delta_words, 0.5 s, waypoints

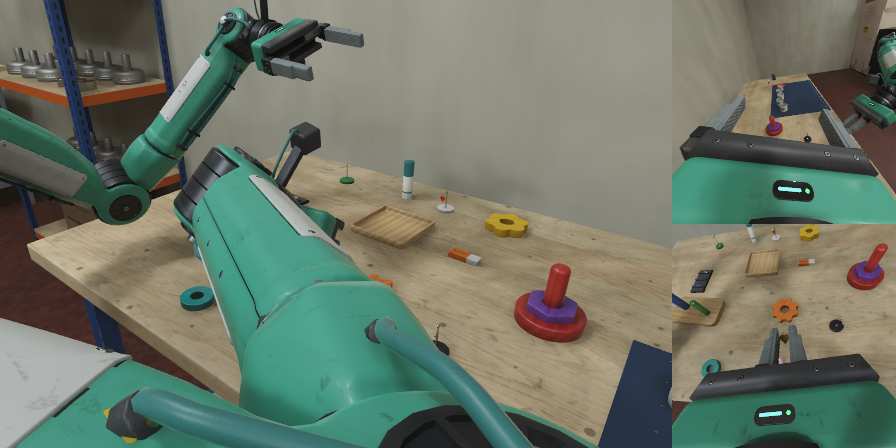R -16 296 535, 39 61 69, 87 0 -49, 14. L -6 95 763, 75 7 -65, -64 31 -71, 110. Base. Camera 474, 0 45 89, 100 0 0

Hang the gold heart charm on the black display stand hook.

R left 1 up 1 tipaway 0 close 2 L left 1 up 1 tipaway 0 B509487507
